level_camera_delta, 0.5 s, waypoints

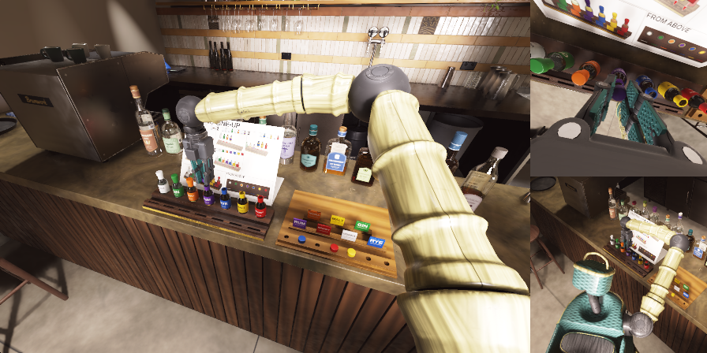R -210 466 639, 1 100 -1, 95 -1 -32, 20. Base. Head -16 36. Camera 617, 0 59 81, 100 0 0

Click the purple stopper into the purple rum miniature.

R500506500500501500492 B500500500
